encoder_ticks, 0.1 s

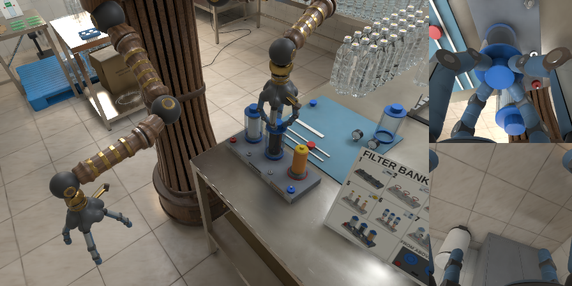R joints -17 58 89 89 -57 -90 -62, 625 -553 -6, 0 0 -100, 99 -17 0, 195, tips 0 -110 179, 109 0 179, 0 109 179, -109 0 179. L joints 46 94 -98 110 91 -81 -165, 643 192 216, 0 0 -100, 66 -75 0, 37, tips 0 28 177, 29 0 178, 0 -28 178, -27 0 177. Torso joints 441. Base. Camera 1322 -325 924, -68 26 -69, 43 90 -8
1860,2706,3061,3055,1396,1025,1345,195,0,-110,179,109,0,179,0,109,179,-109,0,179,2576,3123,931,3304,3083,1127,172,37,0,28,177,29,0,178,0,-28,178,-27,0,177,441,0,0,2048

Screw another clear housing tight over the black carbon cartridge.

1860,2706,3061,3055,1396,1025,1345,195,0,-110,179,109,0,179,0,109,179,-109,0,179,2577,3123,932,3304,3084,1127,174,23,0,27,176,27,0,177,0,-26,177,-25,0,176,441,0,0,2048
